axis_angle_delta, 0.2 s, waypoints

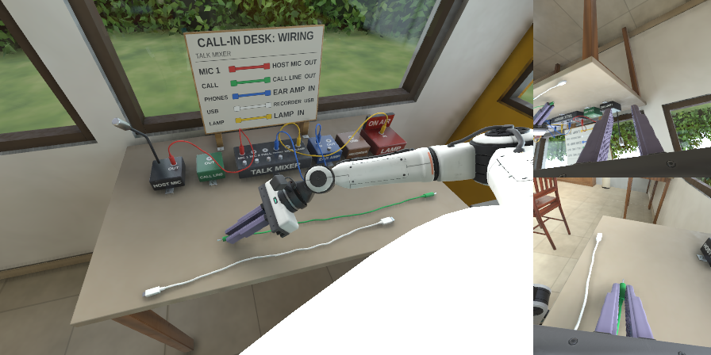R 421 -124 29, 26 77 -58, 95 -32 1, 11. L 419 358 194, 61 -55 -57, 67 74 0, 32. Base. Head -33 46. Camera 138 -44 531, 58 -38 -72, -54 -84 0

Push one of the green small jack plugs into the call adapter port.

right position: 0.2 0.0 3.9; rotation: -0.45 -0.87 0.20 5.1; gripper: 0.0
left position: 0.0 0.0 0.0
base: 0.0 0.0 0.0
head: 0.1 -0.1
